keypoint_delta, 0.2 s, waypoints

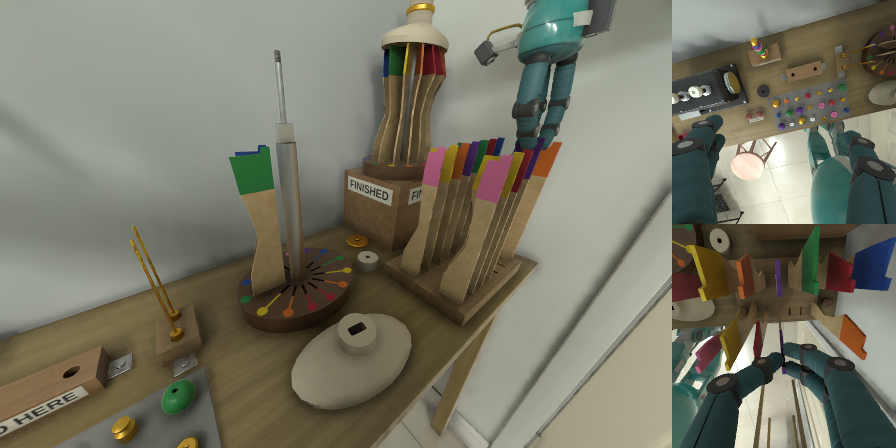R 263 35 321, 13 99 -8, 80 -6 59, 0, tips 0 -9 144, 12 6 146, -12 6 146. L -380 -72 24, 0 100 1, 95 0 33, 126, tips 0 75 145, 12 -74 147, -12 -74 147. Base. Head -19 27. Camera 1054, 0 45 89, 100 0 0

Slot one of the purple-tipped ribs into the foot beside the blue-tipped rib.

R499481500497500497504500503t500519490i500486493m500486493 L500500500 B500500500 E500499
